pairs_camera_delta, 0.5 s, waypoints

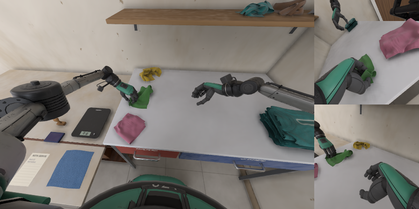R 205 -27 543, -49 62 61, -16 -76 63, 40, tips 15 20 124, 21 75 125, 4 75 125, -12 75 121, -27 77 109. L -179 -22 701, 5 65 75, -97 -14 19, 10, tips 17 -42 119, 21 -64 123, 4 -71 124, -13 -72 122, -28 -74 109. Base. Head 6 46. Camera 1353, -1 -65 -76

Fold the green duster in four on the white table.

R: position x=+0 y=+0 z=+0 grip=+1 thumb thumb_x=+0 thumb_y=+0 thumb_z=+0 index index_x=+0 index_y=+0 index_z=+0 middle middle_x=+0 middle_y=+0 middle_z=+0 ring ring_x=+0 ring_y=+0 ring_z=+0 little little_x=+0 little_y=+0 little_z=+0 | L: position x=-8 y=-1 z=+1 rotation rx=+0.1 ry=+0.4 rz=-0.4 grip=-10 thumb thumb_x=+0 thumb_y=-4 thumb_z=+0 index index_x=-1 index_y=+7 index_z=+0 middle middle_x=+0 middle_y=+8 middle_z=-1 ring ring_x=+0 ring_y=+10 ring_z=+0 little little_x=+0 little_y=+10 little_z=+0 | base forward=+0 left=+0 turn_left=+0.0
